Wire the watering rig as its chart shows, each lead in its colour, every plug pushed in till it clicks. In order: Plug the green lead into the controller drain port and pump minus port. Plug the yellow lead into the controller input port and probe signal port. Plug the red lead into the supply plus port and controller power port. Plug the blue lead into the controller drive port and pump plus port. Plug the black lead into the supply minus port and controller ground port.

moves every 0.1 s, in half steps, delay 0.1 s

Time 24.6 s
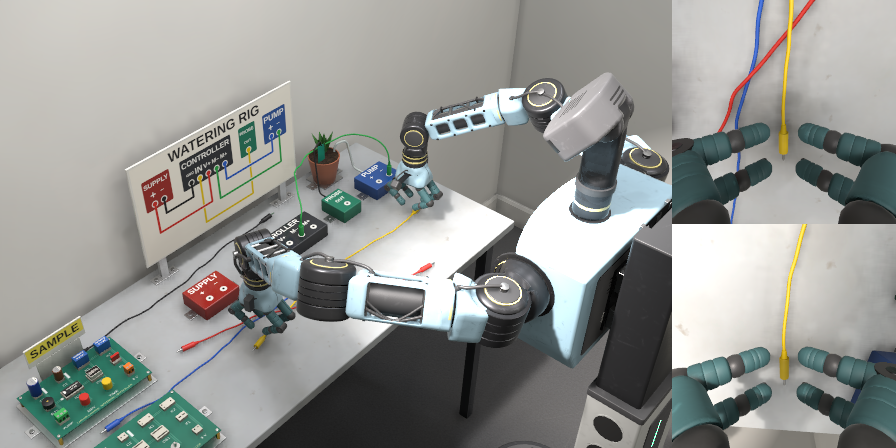C540 R539830662500600500419500558021t519482609i519519609m481519609r481481609e607745640 L455830561500600500589500454021t519519609i519481609m481482609r481518609e492743501

R503550501 L502550499
R503538498t500505500i500495500m500495500r500505500 L503536498t500495500i500505500m500505500r500495500
L503520498
Rt500505500i500495500m500495500r500505500 Lt500495500i500505500m500505500r500495500
R502500499t500505500i500495500m500495500r500505500 Lt500495500i500505500m500505500r500495500
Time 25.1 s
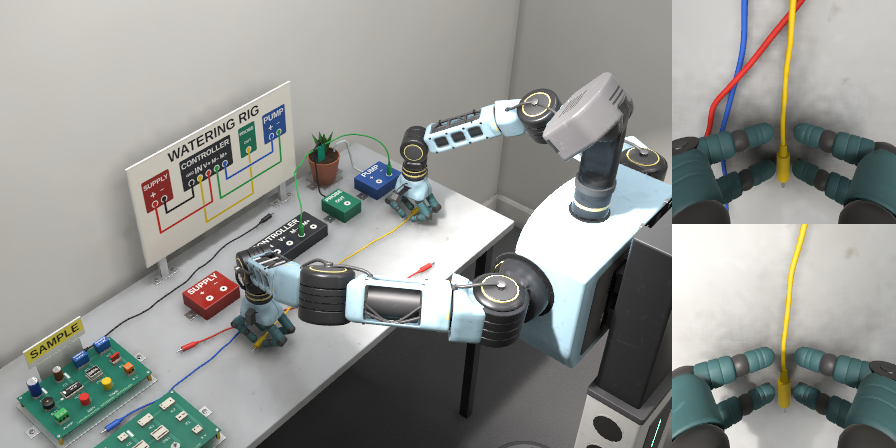C540 R539838663500600500419500559013t519486609i519515609m481515609r481485609e605751640 L455838561500600500589500454013t519514609i519485609m481486609r481514609e492748503

Rt500505500i500495500m500495500r500505500 Lt500495500i500505500m500505500r500495500
Rt500505500i500495500m500495500r500505500 Lt500495500i500505500m500500501r500499500
Rt500505500i500495500m500501500r500499500 Lt500495500i500505500m500499500r500501500
Rt500505500i500495500m500501499 Lt500495500i500505500
Rt500505500i500495500r500499499 Lt500495500i500505500
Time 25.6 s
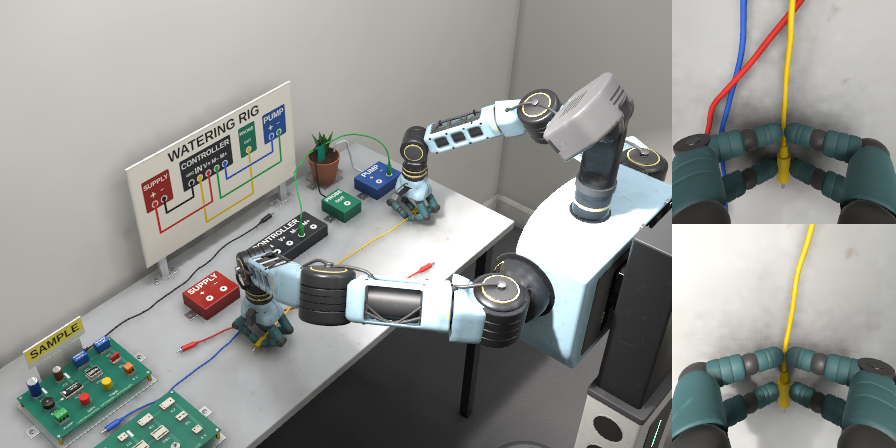C540 R539838663500600501419499558000t519493610i519508609m481512610r481488610e605751640 L455838561500600500589500454000t519507610i519491610m481487610r481513610e492749503

Rt500506499i500494499 Lt500494499i500506499
Rt500502498i500497498m500498499r500502499 Lt500494495i500509493m500509494r500491494
Rt500510491i500485487m500486490r500515490 Lt500487487i500519481m500520483r500480483
Rt500516482i500477474m500478478r500523478 Lt500482480i500525469m500525473r500475473
Rt500518479i500475468m500476473r500524473 Lm500523475r500477475
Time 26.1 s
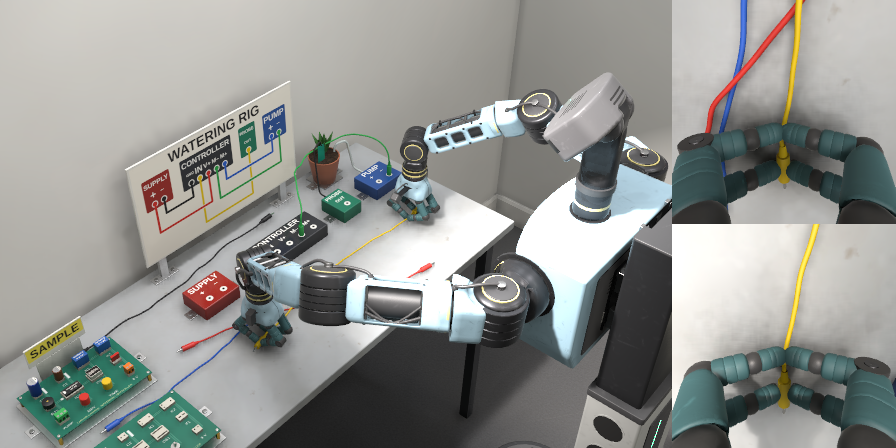C540 R539838663500600501419499559000t519495610i519507610m481509607r481490608e605751640 L455838561500600500589500454000t519504609i519493609m481491607r481509607e492749503

Rt500517482i500476471m500478477r500522477 Li500523472m500522477r500478477
Rm500478476r500522476 Lt500484483i500523472m500522476r500478476
Rt500517482i500476471r500522475 Lt500484482i500524471m500523475
Rm500478475 Lr500477475
R502482499498500501500t500517481i500476470r500522474 L504482502502498499500i500524470m500523474r500477474
R501454497497502502500 L509456507t500483482
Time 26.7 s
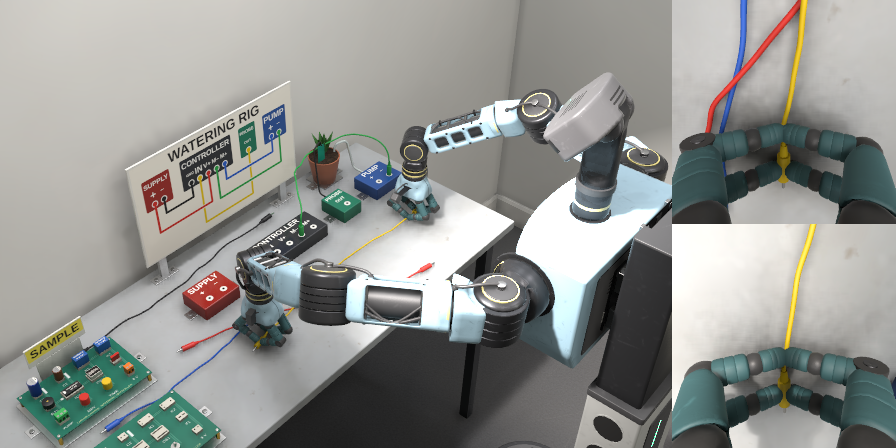C540 R539838663500600501419499558000t519496608i519506609m481509607r481491607e605751639 L455838561500600500589500454000t519504608i519494609m481491607r481509607e492748503

R497414499489512509500 L511418514513492495500
R496382500478524518500e538448517 L513384522526484489500
R490368506467538531500 L510370536544474483500
R481374511457548542500 L504372549557468478500
R473396521453554554500 L495392561566464477500e500498446
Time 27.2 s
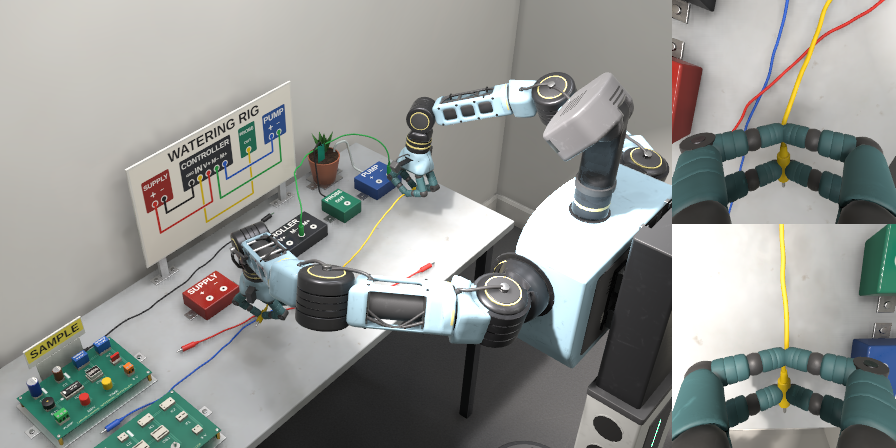C540 R537818663487598489429499570000t519496608i519506609m481509607r481491607e612743643 L456819566505598517593501463000t519504608i519494609m481491607r481509607e491742495

R467420527454556560500 L487418568571464479500e502512452
R464442526460556566500 L486440574574462484500e503524454
R462456525465558570500 L487456575576462487500e503534459
R456464517470560571500 L492466577577460492500
R451472508478564572500 L501474581575456497500
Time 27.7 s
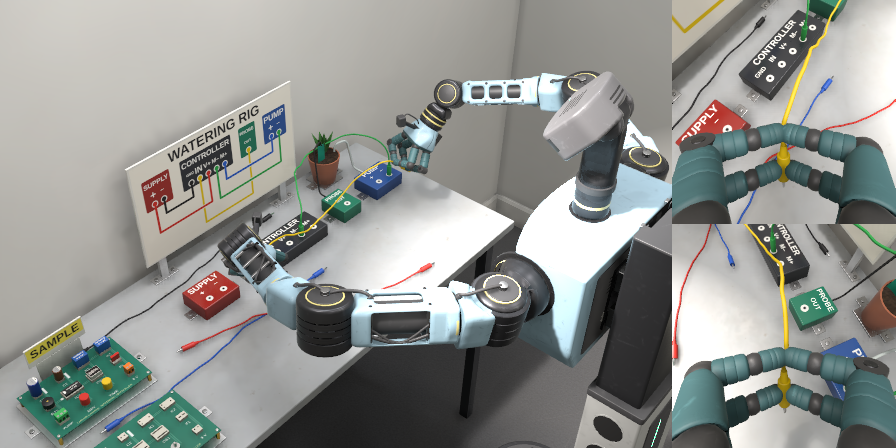C540 R528803667439576477463499593000t519496608i519506609m481509607r481491607e628745648 L454803583506576565599501490000t519504608i519494609m481491607r481509607e492744484

R446480495486566571500t500517482 L513482585572452504500
R439488480494570569500 L527490589570448507500
R434496467502570569500e471496499 L540498595567446511500e491492559
R429502459506568569500e426506493 L545506599568446516500e493498602
R424528473511562561500e393548480 L529528599559452521500e501538630
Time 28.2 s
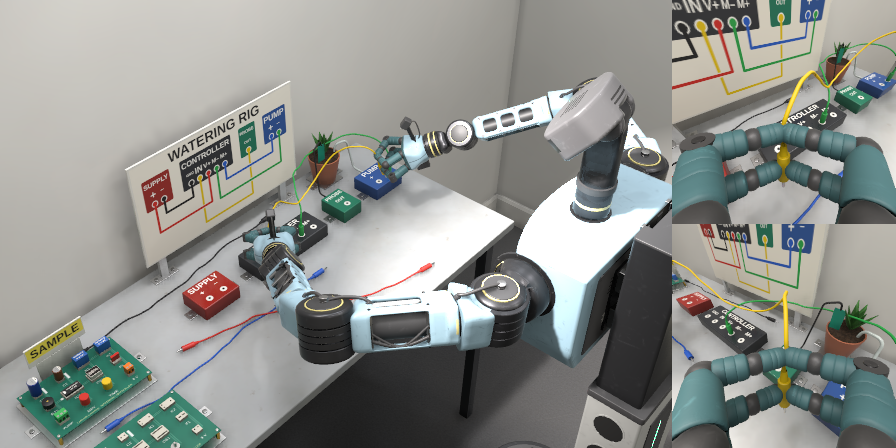C540 R513799665407535511511499599000t519496608i519506609m481509607r481491607e636749648 L458799603476535591597500525000t519504608i519494609m481491607r481509607e492749484

R414554493513550553500m500477474e373588462 L508552603550460521500e518582643
R419566504512532539500 L495564589538474517500e530598629
R434566507509516527500 L490566569525486511500e537588606
R462548502 L494550541
R483526499
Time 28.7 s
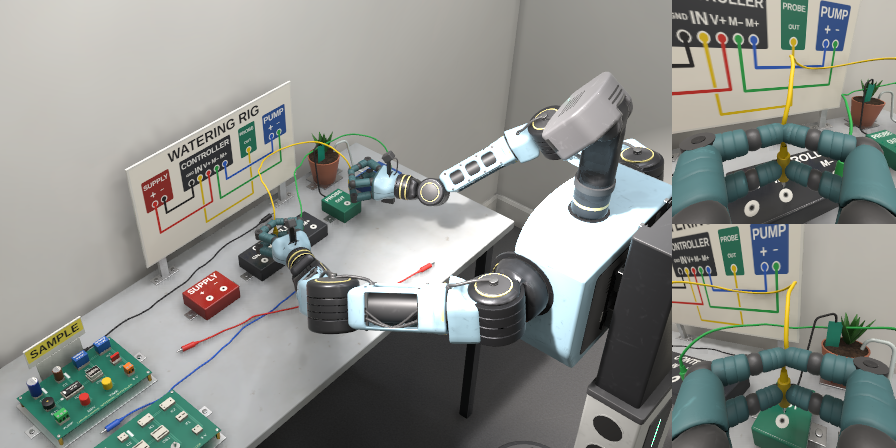C540 R497809666407504538538500593000t519496608i519506609m481509607r481491607e614763642 L457809622454504589589500546000t519504609i519494609m481491607r481509607e494761509

hold
L504504500501500502500
L502502499
hold
hold
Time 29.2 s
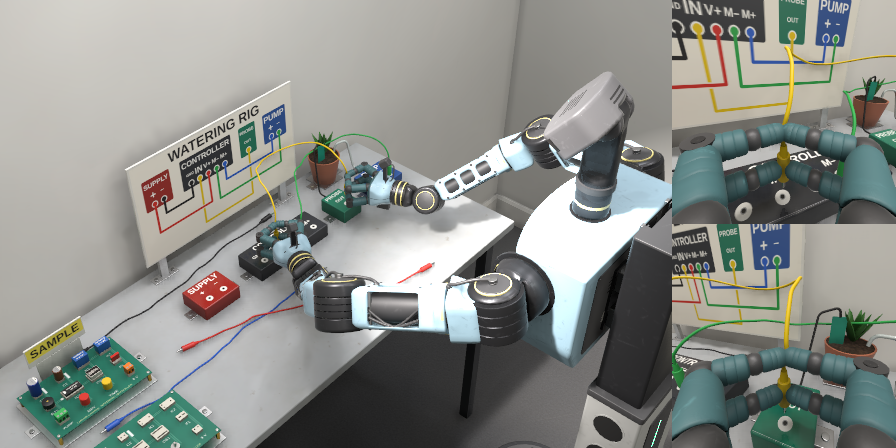C540 R496811666408502538538500592000t519496608i519506609m481509607r481491607e610767639 L457812623454502589589500546000t519504609i519494609m481491607r481509607e497765514

hold
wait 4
R503508498 L502506499
R503516498 L501516497
R503518498 L501518497t500482480
R502514499 L502516499
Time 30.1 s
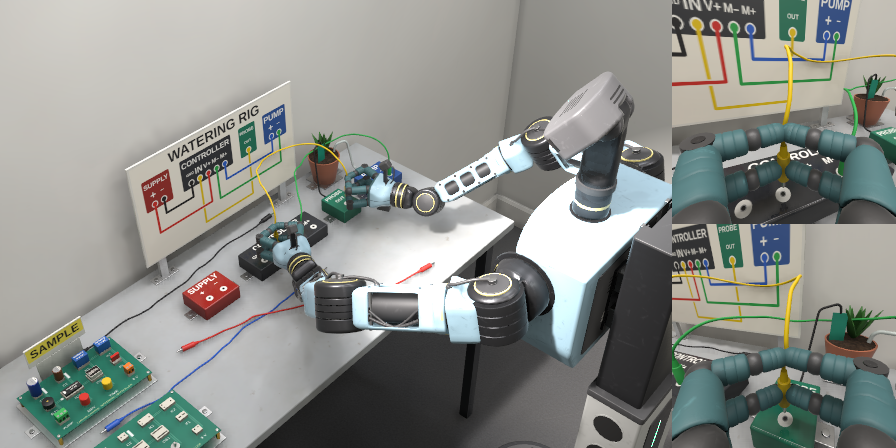C540 R496813666408502538538500592000t519496608i519506609m481509607r481491607e610768639 L457813623454502589589500546000t519504609i519494609m481491607r481509607e497766514

R502512499 L503512498
R502512499 L503512498
R502514499 L502514499
R502516499 L502518499
R503520498 L502520499
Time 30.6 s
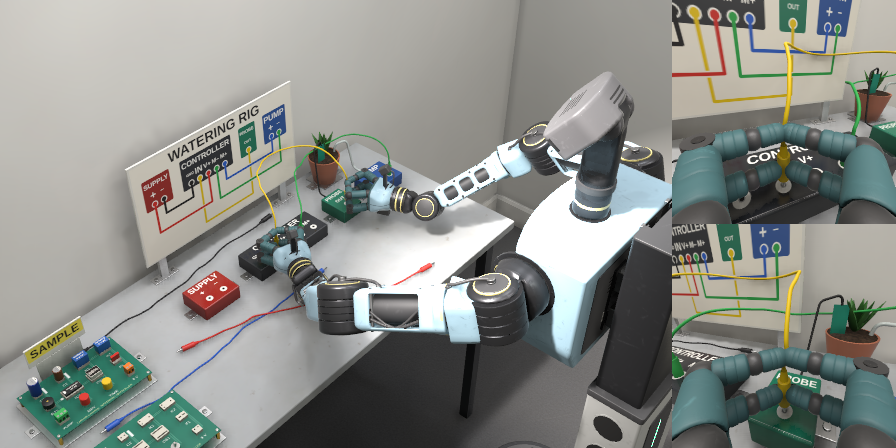C540 R496816666408502538538500592000t519496608i519506609m481509607r481491607e609770637 L457817623454502589589500546000t519504609i519494609m481491607r481509607e498768515

R503524498 L502522499
R502526499 L502524499
R502528499 L502526499
R500526500 L500524500
L502518499
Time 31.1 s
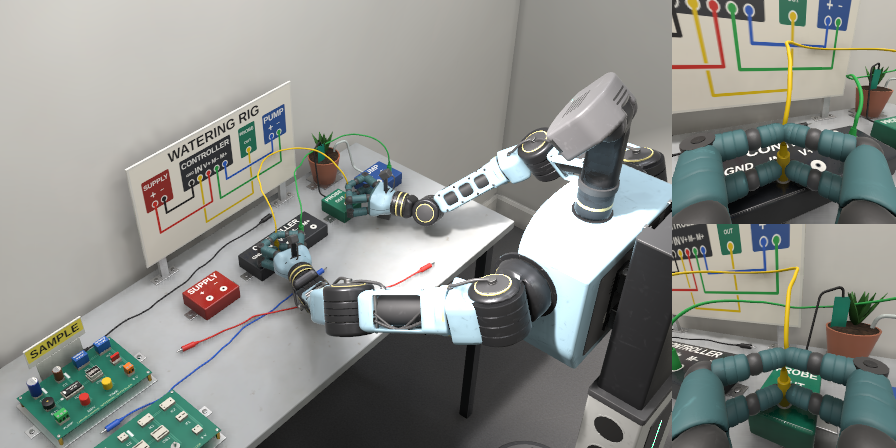C540 R496819666408502538538500592000t519496608i519506609m481509607r481491607e607772635 L457819623453501588588500547000t519504609i519494609m481491608r481509608e500771517

R500512500 L502512499
R502506499 L502506499
R502502499 L502502499
R502500499 L502500499
hold
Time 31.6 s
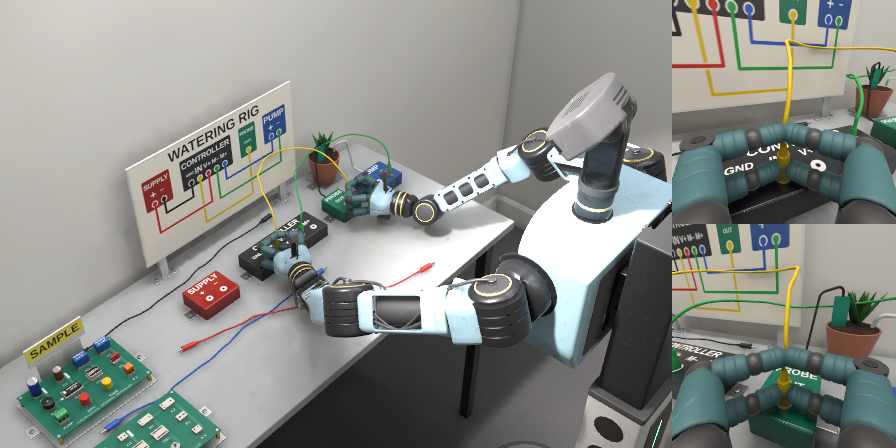C540 R496819666408502538538500592000t519496608i519506609m481509607r481491607e607772635 L457819623453502589589500547000t519504609i519494609m481491608r481508608e500771517

hold
hold
R502498499 L502498499
hold
hold
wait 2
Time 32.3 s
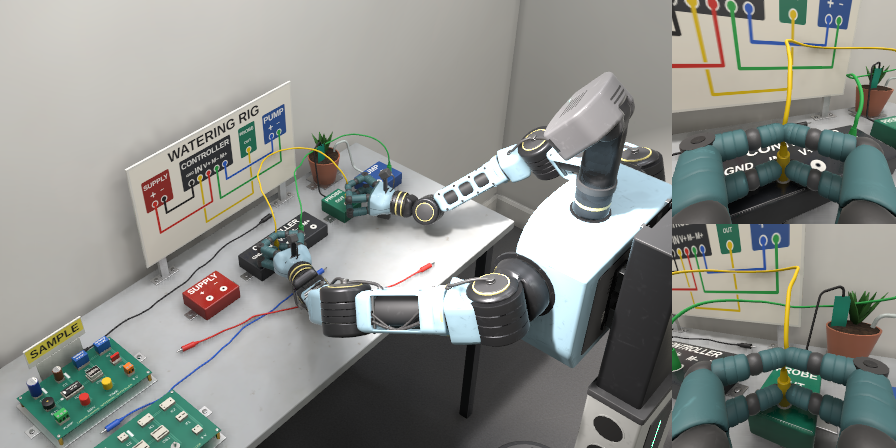C540 R496819666408503538538500592000t519496608i519506609m481509607r481491607e608772636 L457819623454502589589500546000t519504609i519494609m481491608r481508608e499771516

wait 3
Ri500476471m500478475r500522475 Lt500483481i500524471
R502500499t500510489i500483481m500483484r500517484 L502500499t500489488i500517481m500517483r500483483
Rt500497498i500498495m500497496r500503496 Lt500502496i500502494m500504495r500497495
Rt500488501i500510500m500507501r500493501 Lt500511500i500490500m500493501r500507501
Rt500487502i500512501m500509502r500492502 Lt500512501i500488502m500492502r500509502
Rt500490502i500511502m500509503r500491503 Li500488503m500491503r500509503
Rt500497501i500505501m500504502r500495502 Lt500504500i500495501m500496501r500505501
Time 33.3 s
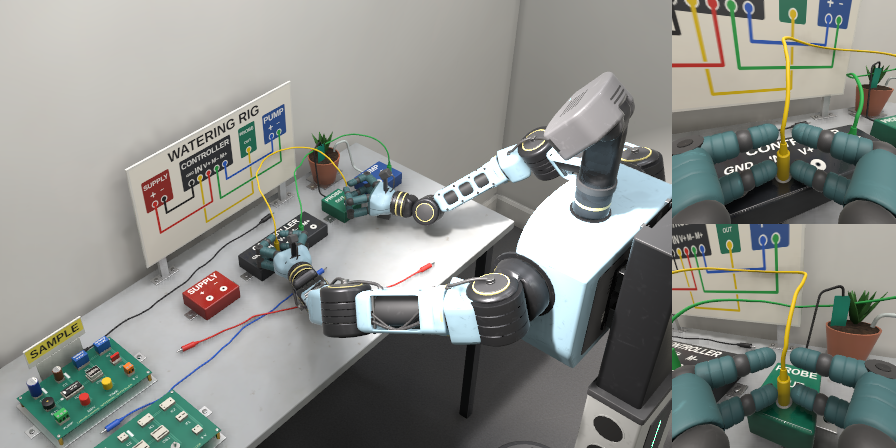C540 R496819666408503538538500592014t519484609i519514608m481515608r481485608e608772636 L457820623454502589589500546013t519515609i519486608m481485608r481515609e500771516

Rr500499501 Lr500501500
Rt500501500m500499500r500501500 Lt500499500m500501500
Ri500499500
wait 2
R505496497t500498500i500502500m500502500r500498500 L505496492t500502500i500499500m500498500r500501500
R523488488 L513488476
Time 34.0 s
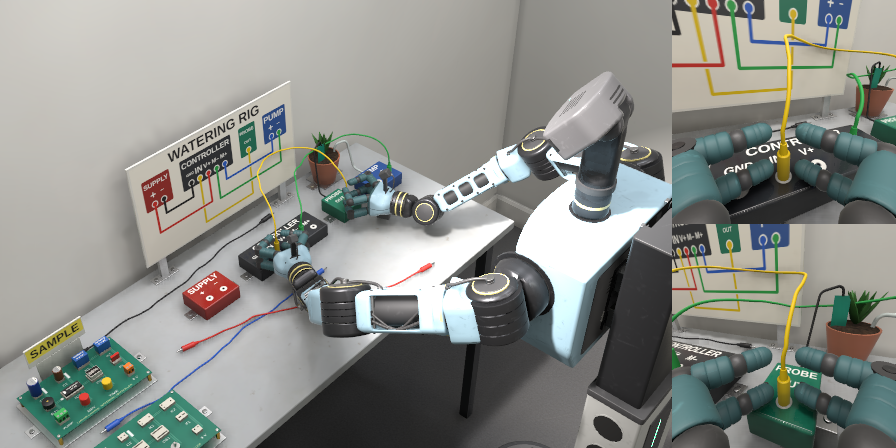C540 R496819666408502538538500592017t519483609i519517609m481517609r481483609e608772636 L457820623454502589589500546018t519517609i519483609m481483609r481517609e500771516

R544476481499496498500 L523474453497500499500
R571452474496486489500 L536450432493504497500
R591434469493472476500e614412562 L542434422483512491500e459422396
R613434467491456461500e640394556 L539438428463526485500e466398397
R628448465489444451500 L534454440444542480500e478392413
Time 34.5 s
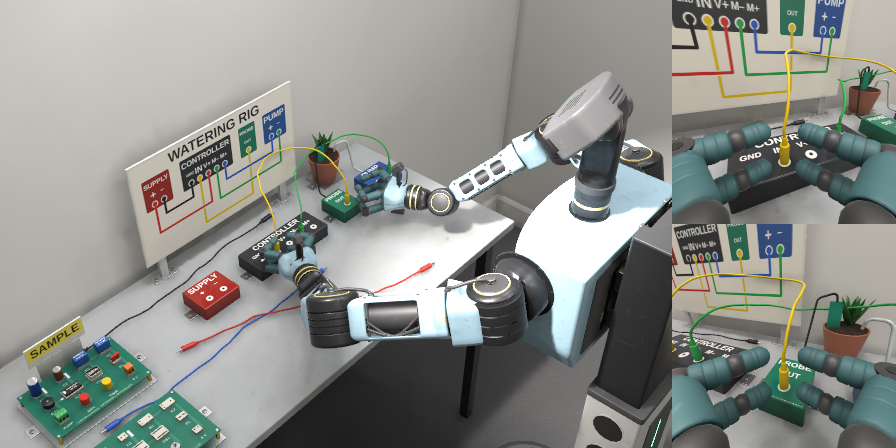C540 R508812661405511529530499596021t519481610i519519609m481519610r481481609e627760646 L462812612457509590590500544021t519519609i519482609m481481609r481518609e492759499

R630470469490442441500 L528474453434552479500
R628488477496446435500 L523484461430558481500
R628496484503448431500e615514485 L517492466428562489500
R629496479509448429500 L514496468427566495500
R631496473513448427500 L512498470429568503500
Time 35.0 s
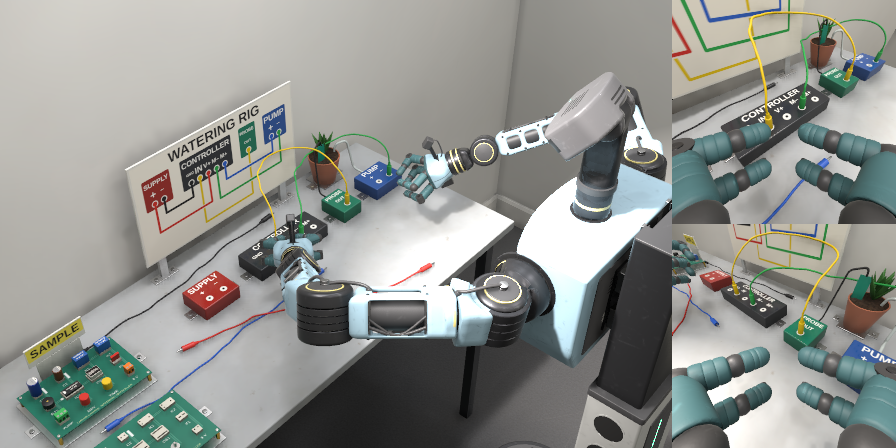C540 R531808656412548496495499600021t519481610i519519609m481519610r481481609e651755647 L468809604490550586599501511021t519519609i519482609m481481609r481518609e491746490

R632498475516452425500 L513500471431572509500
R635502476522454424500 L514504473432572515500
R639504475527456424500 L516506476436572522500e517476611
R642510473532458425500 L517510478439572530500
R647516473535460430500 L517514478442572535500
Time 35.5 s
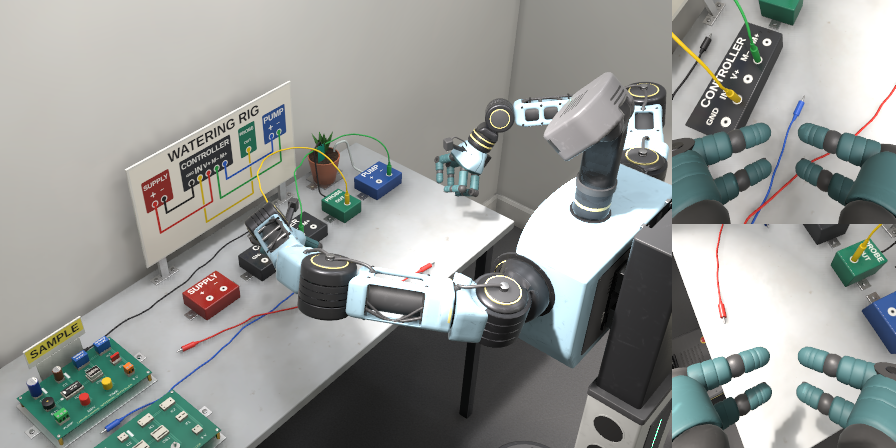C540 R560809650453586481460498592021t519481610i519519609m481519610r481481609e660750645 L471810598520585549592501460021t519519609i519482609m481481609r481518609e492742504

R640528473534462440500 L517520478446570542500
R631538473533466450500 L515526479451566543500
R608544478524474462500 L515534482463554539500
R583542483515484475500 L513538483475538529500
R551530488508492486500 L509530488487522517500
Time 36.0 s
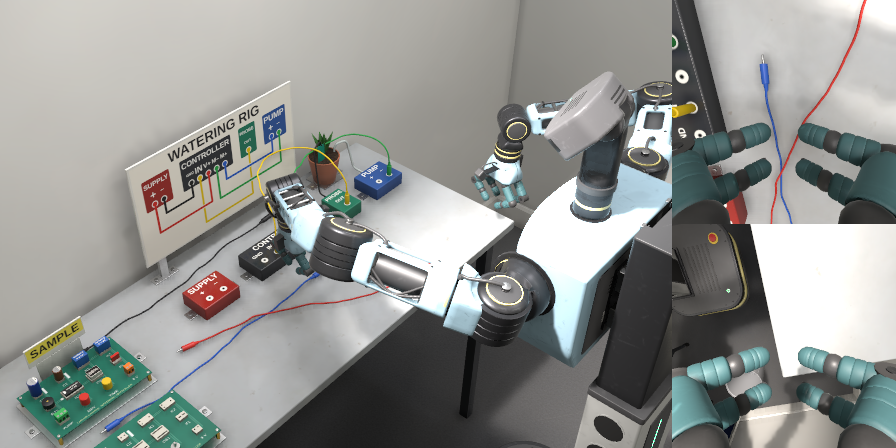C540 R588816645494600497437498578021t519481610i519519609m481519610r481481609e668749642 L474816593507600506561501421021t519519609i519482609m481481609r481518609e498739521

L505516492493510509500
hold
hold
hold
hold
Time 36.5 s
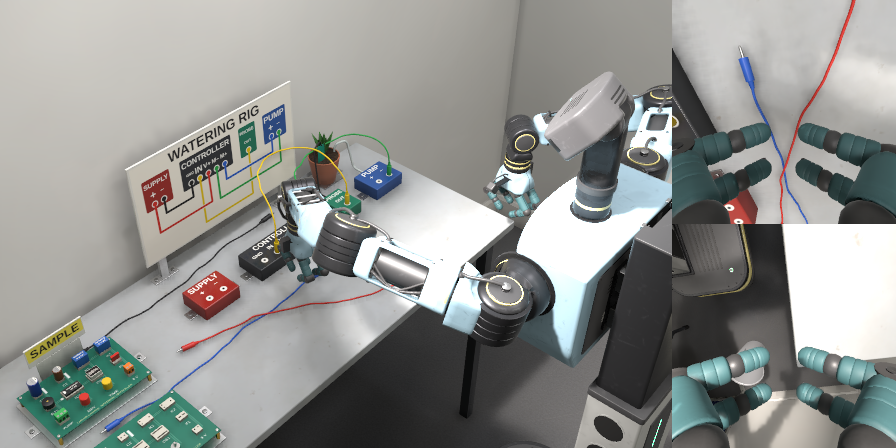C540 R595820644500600500435500576021t519481610i519519609m481519610r481481609e670749641 L475820592500600500554500416021t519519609i519482609m481481609r481518609e499739523

hold
L500500496
R499500498
hold
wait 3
B502506500
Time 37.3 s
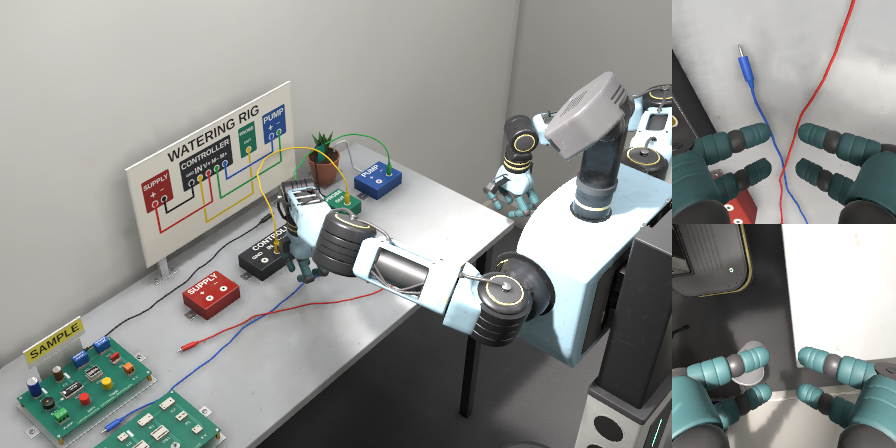C540 R595820644500600500435500576021t519481610i519519609m481519610r481481609e670749641 L475820591500600500554500416021t519519609i519482609m481481609r481518609e499739523

B505516500
B508528500
B511539500
B513549500
B515555500
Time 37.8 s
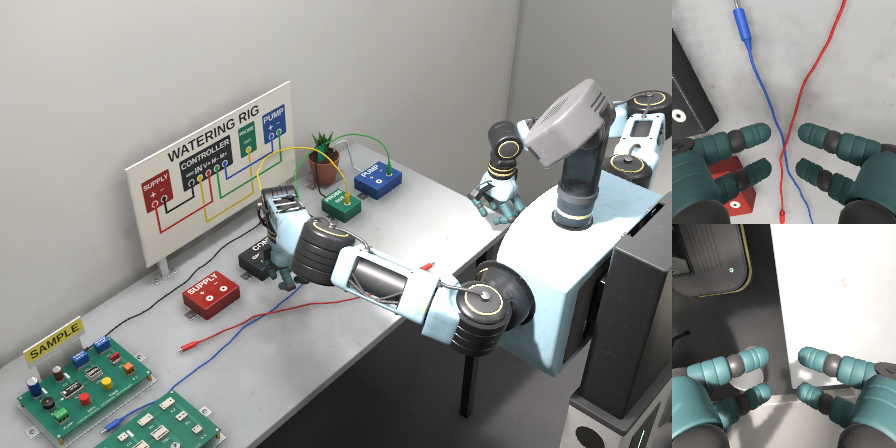C540 R583820636500600500435500576021t519481610i519519609m481519610r481481609e660749635 L463820584500600500554500416021t519519609i519482609m481481609r481518609e489739517

L501498497 B517559500
B517560500
B517559500
B516555501
B514549501
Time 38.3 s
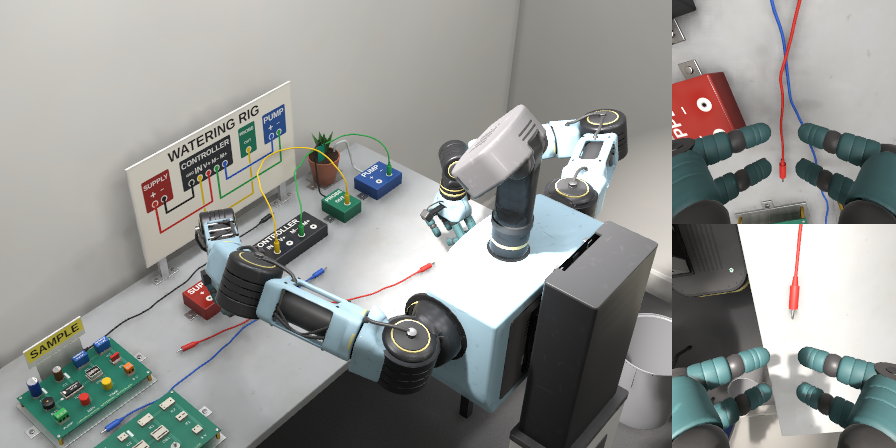C540 R554820619500600500435500576021t519481610i519519609m481519610r481481609e632749618 L434820566500600500554500416021t519519609i519482609m481481609r481518609e461739499

B511541500
B509531500
B505519500
hold
hold
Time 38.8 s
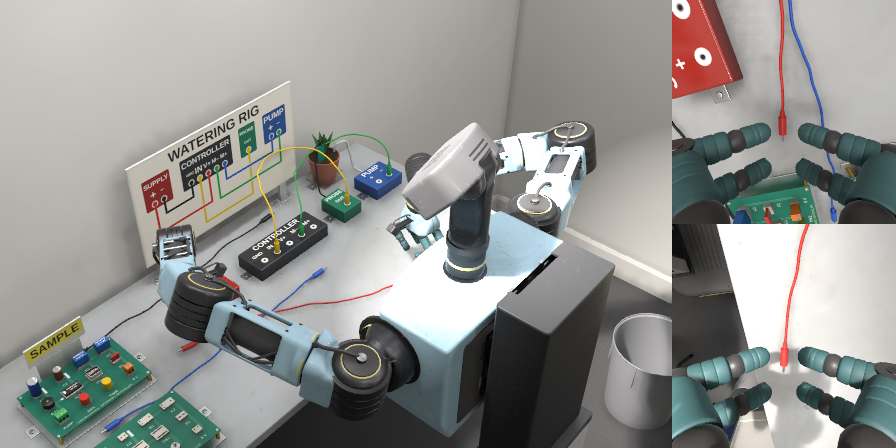C540 R538820608500600500435500576021t519481610i519519609m481519610r481481609e614749607 L418820556500600500554500416021t519519609i519482609m481481609r481518609e443739488

hold
hold
hold
hold
hold
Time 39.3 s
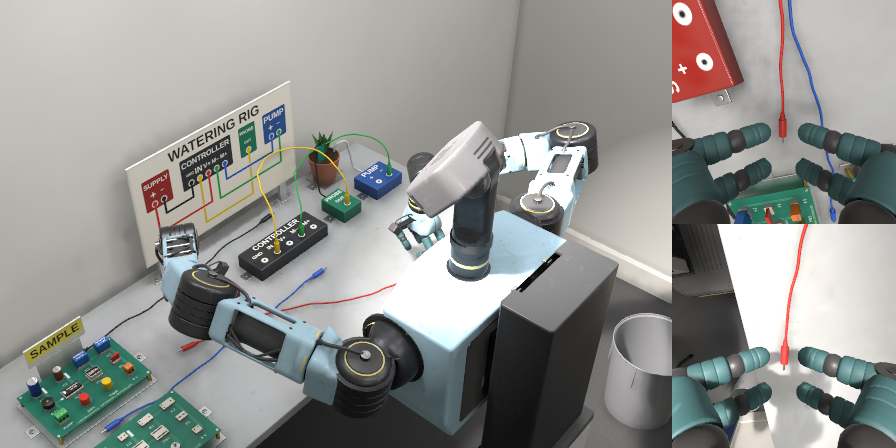C540 R539820609500600500435500576021t519481610i519519609m481519610r481481609e614749607 L419820556500600500554500416021t519519609i519482609m481481609r481518609e443739488

hold
hold
hold
R501502497 L501502497
R502514499500502500500 L501516497
R501532502500506500500 L502532499500498500500e499534505
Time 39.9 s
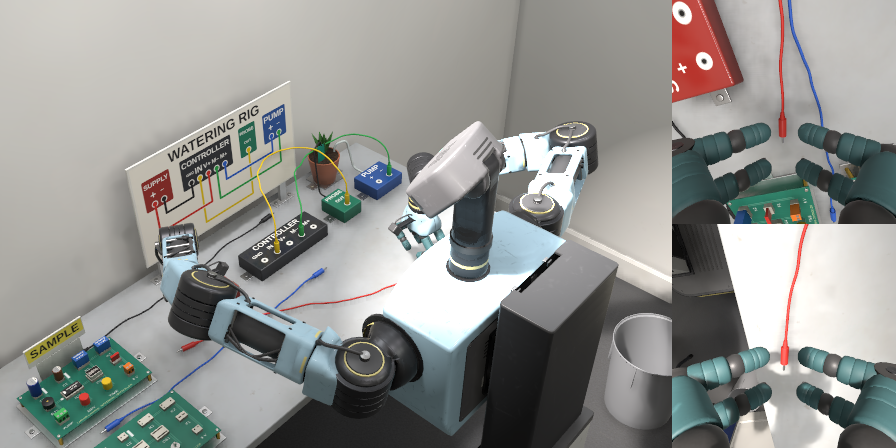C540 R539820609500600500435500576021t519481610i519519609m481519610r481481609e614749606 L419820556500600500554500416021t519519609i519482609m481481609r481518609e443739488

R502550503500508500500 L500552500
R502562503500508500500 L498562501
R502566503 L500568500
R503566501500504500500 L502566499
R502554499 L502554499501498502500
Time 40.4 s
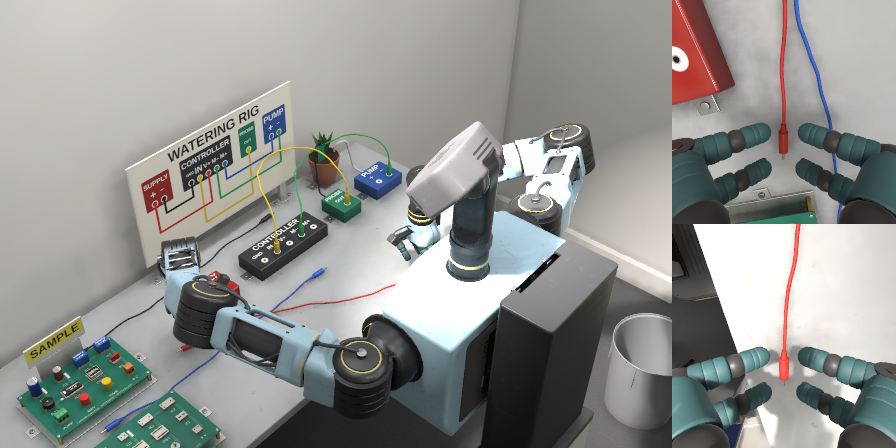C540 R539830610500600500438500579021t519481610i519519609m481519610r481481609e612752607 L419830557500600499554499416021t519519609i519482609m481481609r481518609e443747490

R501538497t500505500i500495500m500495500r500505500 L501540497t500495500i500505500m500505500r500495500
R501522497 L501522497
Rt500505500i500495500m500495500r500505500 L501510497t500495500i500505500m500505500r500495500
Rt500505500i500495500m500495500r500505500 Lt500495500i500505500m500505500r500495500
Rt500505500i500495500m500495500r500505500 Lt500495500i500505500m500505500r500495500
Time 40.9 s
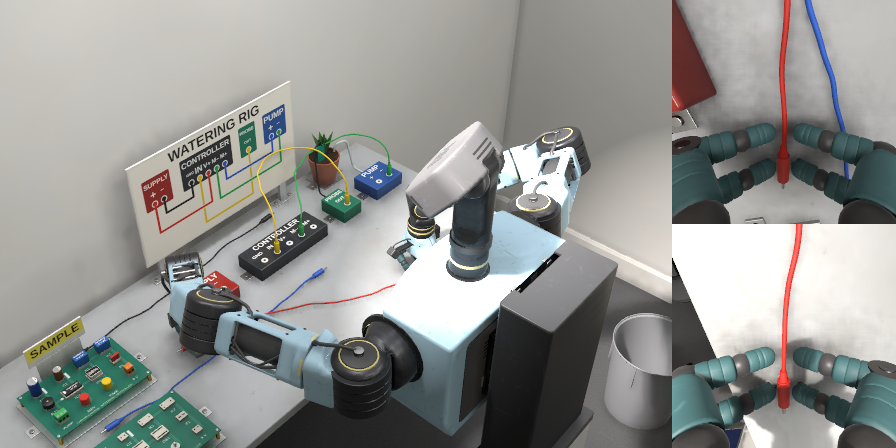C540 R539838610500600500439500579012t519486609i519514609m481514609r481486609e610754608 L419838557500600500555500417011t519514609i519486609m481486609r481514609e444752491

Rt500505500i500495500m500495500r500505500 Lt500495500i500505500m500501500r500497500
Rt500505500i500495500m500500499r500500499 Lt500495500i500505500m500499500r500501500
Rt500505499i500495500m500501499r500499499 Lt500495500i500505500r500501499
Rt500505500i500495500 Lt500495500i500505500
Rt500505500i500495500 Li500506500
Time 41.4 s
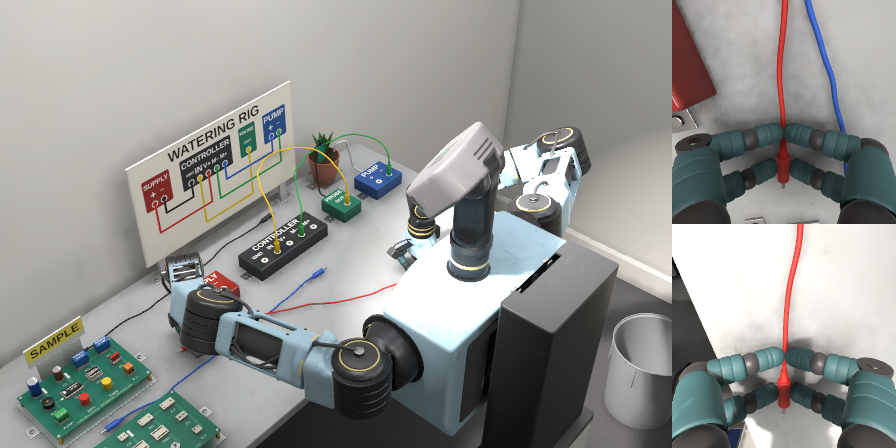C540 R540838610500600500439500579000t519493610i519508609m481512609r481487609e610754608 L419838557500600500555500417000t519507610i519492610m481487610r481512609e444752491

Rt500504496i500494495m500494496r500506496 Lt500492493i500512490m500512491r500488492
Rt500511489i500483484m500482486r500518486 Lt500486485i500521478m500522480r500478481
Rt500517481i500476471m500476475r500524475 Lt500483481i500524470m500524475r500476476
Rt500518481i500475470m500476474r500524474 Lt500485485i500522476m500520481r500480481
Rt500516483i500477472m500479477r500522477 Lt500485485i500521476m500520480r500480480
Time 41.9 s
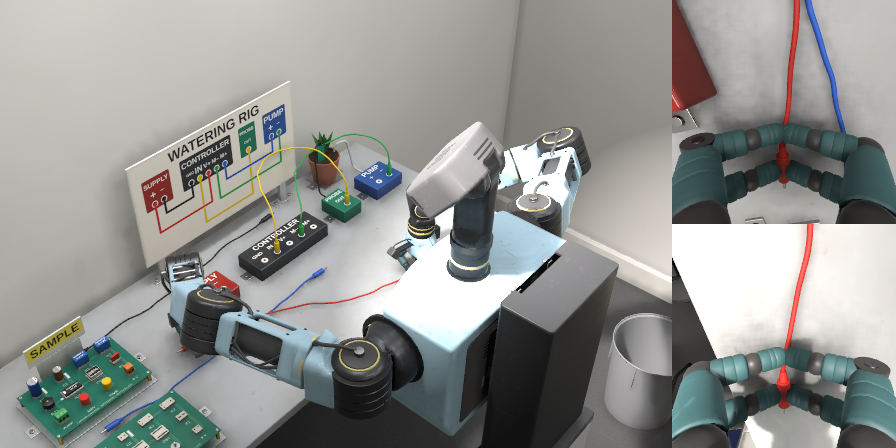C540 R539838610500600500439500579000t519495608i519506609m481509607r481491607e610754608 L419838557500600500555500417000t519505609i519494609m481491607r481509607e444752491

Ri500477472m500478477 Lm500521480
Rm500478476r500522476 Lt500484484i500522475m500521479r500479479
Rt500517482i500476471
Rm500478475r500523475 Li500522474m500521478r500479478
Lt500484483i500523473m500522477r500478477
hold
R499494498 L502492499502500499500t500483482i500523472m500522476r500478476
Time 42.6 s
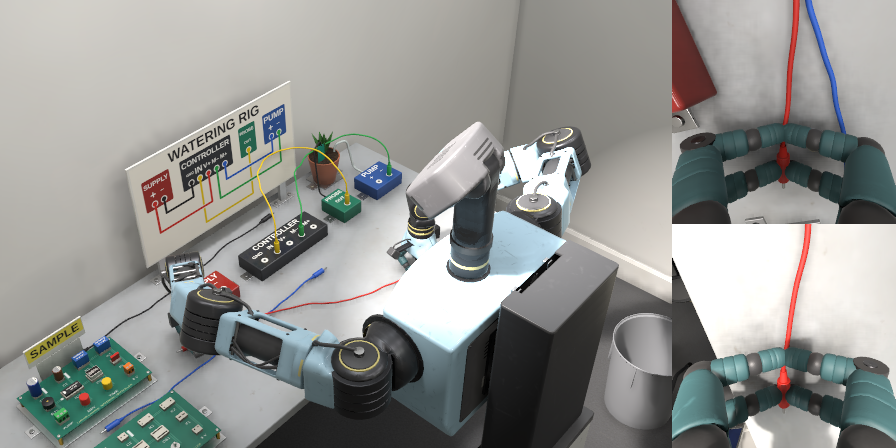C540 R540838610500600500439500579000t519496608i519506608m481509607r481491607e610754608 L419838557499600500555500417000t519505609i519495609m481491607r481508607e444752491

R497474495499502503500 L502466499i500523471m500523475r500478475
R493444492497504507500 L503430501505494492500t500483481
R485404490489510516500 L505388504513482483500m500523474r500477474e485446467
R469376495478512529500 L503366505524468470500e479444449
R441366510469506542500 L504372507537458460500
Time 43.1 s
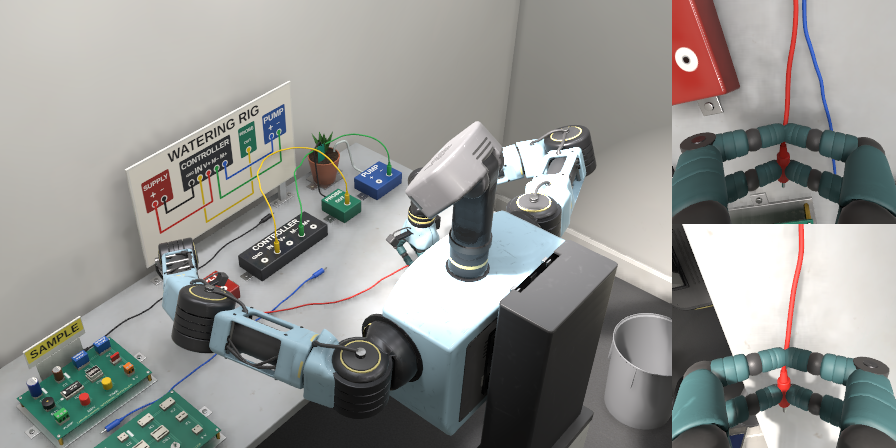C540 R538828609494600496442500581000t519496608i519506608m481509607r481491607e613752607 L420826558505600504560501420000t519505609i519495608m481491607r481508607e443747488

R412374529461496551500 L502394508546452452500
R384396551458484558500i500476470 L500422507552450450500
R365420566454478560500 L496442509560450453500
R355440572452482564500e392514541 L499456510567446456500
R354454564453494565500e388524534 L502462511571442463500
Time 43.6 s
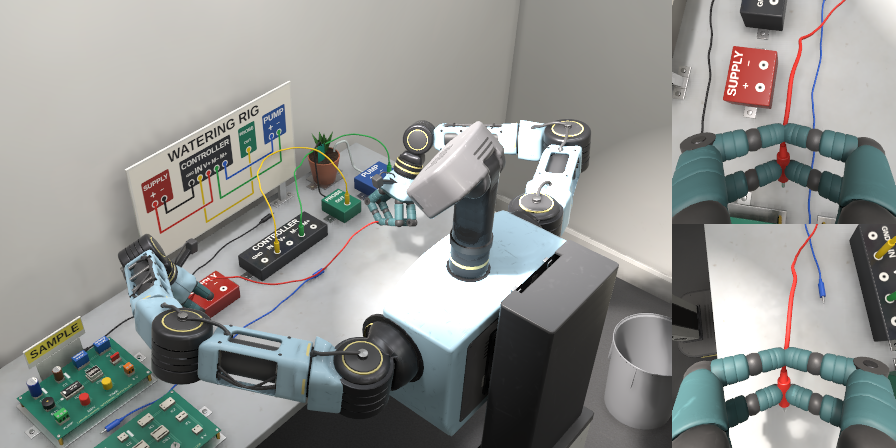C540 R516806617462586466436502577000t519496608i519506608m481509607r481491607e611749608 L421807561527586544584501446000t519505609i519495608m481491607r481508607e437743471

R364466546457520565500e422534518 L506466515570438470500
R384478527464548561500e468538505 L512472516567436476500
R407488511472572554500e521532492 L517480518559436486500
R426496500479586547500e549526485 L520486518550440491500
R442502493487594540500e551524484 L523490519545444497500
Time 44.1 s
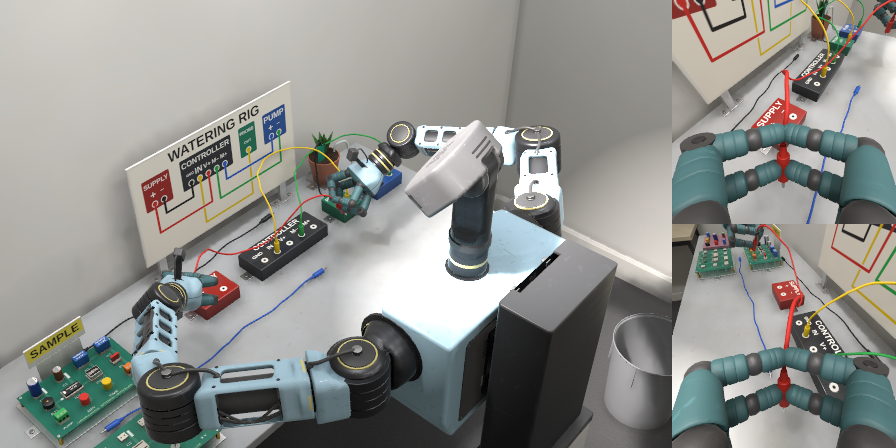C540 R489799624422550462456499590000t519496608i519506608m481509607r481491607e598755612 L422800566510551586599501488000t519505609i519495608m481491607r481508607e436750449

R450502486494594536500e531516489 L523494519539450500500e497458527
R455498483497590534500e491480505 L519498517533454501500
R457492479501582537500e454470516 L514504512527458503500
R460504487506584529500e419488520 L512506516525460506500
R459516494511590526500e385530515 L513510522527460510500
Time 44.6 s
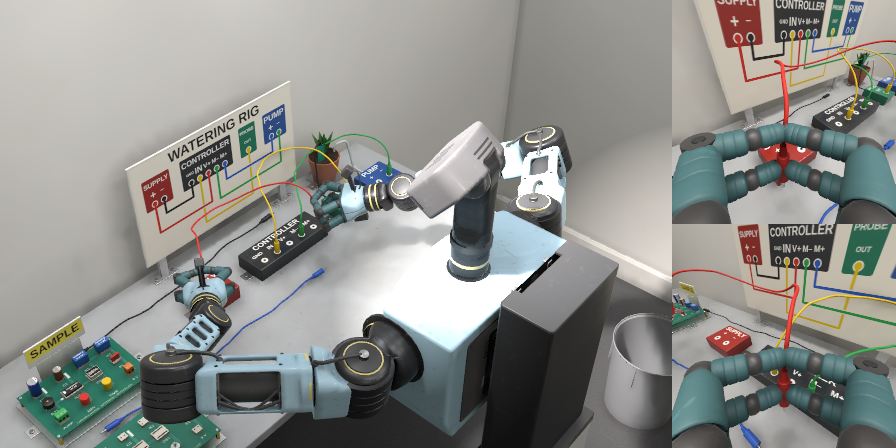C540 R477798623405526518518500598000t519496608i519506608m481509607r481491607e601755611 L425799571478527594597500523000t519505609i519495608m481491607r481508607e436745452

R449530505514586524500e355562502 L506522541530462512500e504564577
R440548517517576525500e342582485 L494542560530466512500e513586597
R440560524515554521500e360580472 L485558565525476511500e523590598
R448564526512530516500e396566466 L482564560518486508500e528578586
R467550519508514509500e435544473 L487550540510494506500
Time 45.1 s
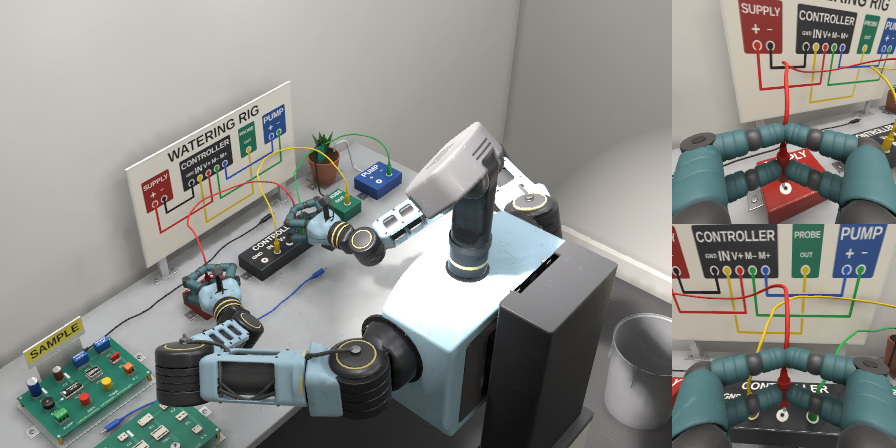C540 R466806628424507565565500576000t519496608i519506608m481509607r481491607e575765611 L423807581455507589589500545000t519505609i519495608m481491607r481508607e437757469

R485530509 L493528520507498503500
hold
R499502498501500502500 L500502500
hold
hold
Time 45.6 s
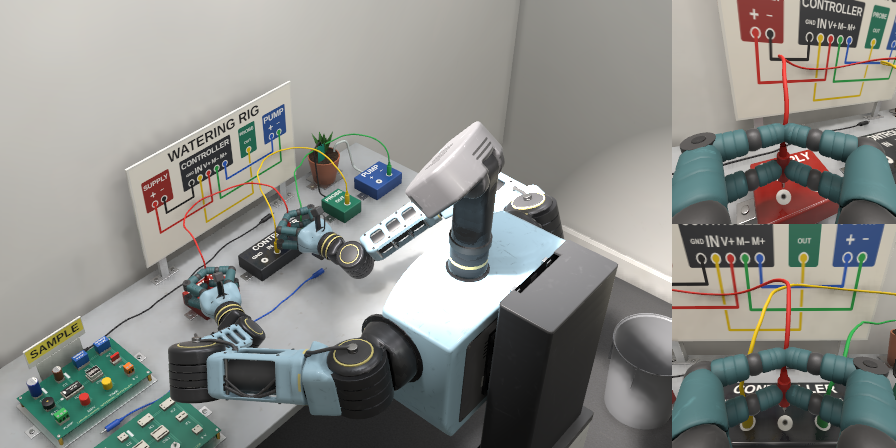C540 R462811630426503568568500574000t519496608i519506608m481509607r481491607e567771608 L422812585454502589589500546000t519505609i519495608m481491607r481508607e440764476

hold
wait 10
R503508498 L502508499
R503518498 L502516499
R502520496 L502520499
R501516497 L499516498
